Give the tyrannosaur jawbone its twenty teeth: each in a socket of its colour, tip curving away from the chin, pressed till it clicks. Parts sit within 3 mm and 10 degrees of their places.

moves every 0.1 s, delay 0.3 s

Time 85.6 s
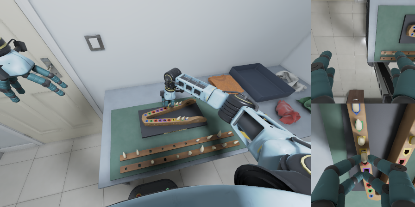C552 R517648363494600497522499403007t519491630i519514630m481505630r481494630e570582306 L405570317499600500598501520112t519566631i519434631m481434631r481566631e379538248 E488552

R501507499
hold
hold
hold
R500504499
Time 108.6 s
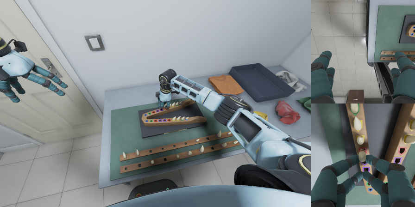C552 R511647361493600498521500402007t518487630i519511630m481505631r481494631e567585305 L405570317500600500598500520112t519566631i519434631m481434631r481566631e379538248 E488552

Ri499486494
Ri499486494
Ri499486494
Rt501508497i499486494
R500500499t501510496i499483492m500481490r500519490
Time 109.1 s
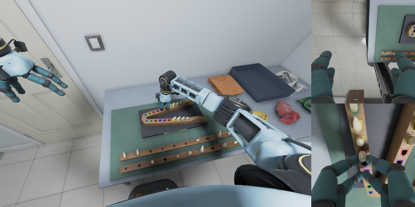C552 R511649361493600498521500402007t518487630i519511630m481505631r481494631e567585305 L405570317500600500598500520112t519566631i519434631m481434631r481566631e379538248 E488552

R500503499t500517491i499473484m500472481r500528481
R501507499t500519490i499471481m500469478r500531478
R501511499t500519490i499471481r500531478
R501513499501500500500i499471481m500469478
R501513499i499471481
R502516499i499471482
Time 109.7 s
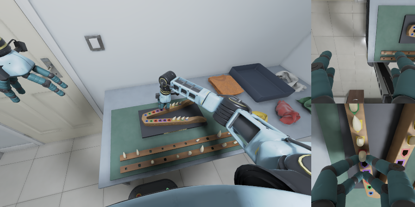C552 R511650361493600498521500402006t519488629i519510630m481505630r481495630e566586305 L405570317500600500598500520112t519566631i519434631m481434631r481566631e379538248 E488552

hold
R502513500499500501500
R502505500
R503498500
R503496500
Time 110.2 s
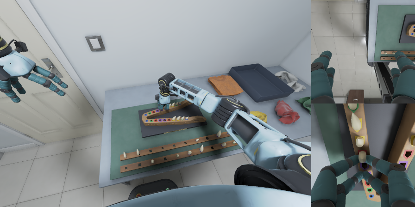C551 R511652362494600500521501402006t519488629i519510629m481505630r481495630e565586306 L405570317500600500598500520112t519566631i519434631m481434631r481566631e379539250 E488552

R502496499
R502496499
hold
hold
hold
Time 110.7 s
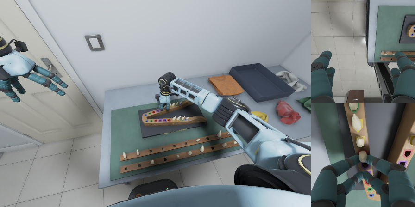C552 R511651360494600499521500402006t519489629i519511629m481505630r481495630e566586305 L405570317500600500598500520112t519566631i519434631m481434631r481566631e379538249 E488552

R501499499
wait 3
R501499499
hold
Rm500470478r500530478
Rm500471478r500529478
Rm500472479r500528479
Rt500509496i500485493m500487492r500513492
R502498499t500499500i500501500m500504500r500496500
Rt500498500i500502500m500506500r500494500
Rt500500499i500501500m500504501
R502491500t500499500i500501500m500504501r500496501
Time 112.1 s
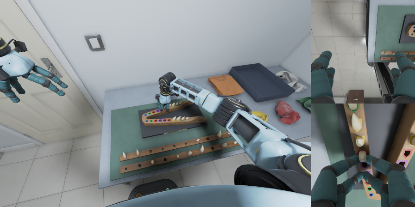C552 R511651360493600499521500402006t519488629i519510629m481505630r481495630e566586305 L405570317500600500598500520112t519566631i519434631m481434631r481566631e379538248 E488552

R501480499t500495500i500504499m500506500r500494500
R499470493500504500500t500492501i500507500m500511500r500490500
R497465484500510500500t500496501i500505501r500491500
R492471466500521500500t500500501
R486483446500533500500t500501501r500498501
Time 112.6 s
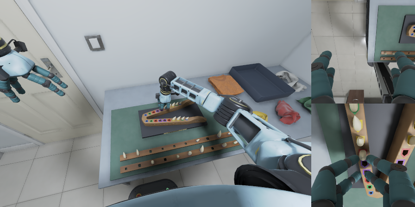C552 R511648361493600499521500402013t519485629i519514630m481511631r481488630e567585305 L405570317500600500598500520112t519566631i519434631m481434631r481566631e379538248 E488552

R482494430500543500500i500501501
R481499421499548500500m500500501
R481500418499551501500m500499500
R482500417499551501500r500501500
R482502416499552501500m500499500e493526479
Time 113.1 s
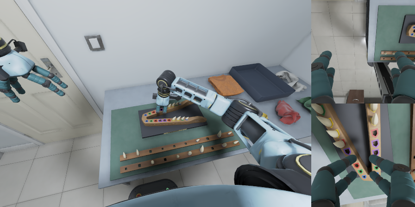C552 R506638345493600502486501401022t519481631i519519631m481521631r481480631e575588302 L405570317500600500598500520112t519566631i519434631m481434631r481566631e379538248 E488552

R483505415499551501500e487527477
R485516419499548500500
R487529426499543500500
R491535444499532500500
R495532465499520501500
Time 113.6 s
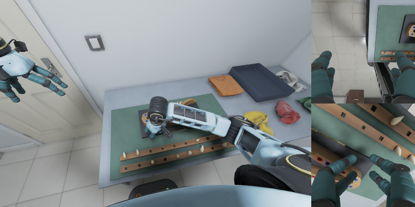C552 R498639309496600507421501438023t519481631i519520631m481520631r481480631e575599292 L405570317500600500598500520112t519566631i519434631m481434631r481566631e379538249 E488552

R499522484
hold
R501504498
R501500499500500500500
hold
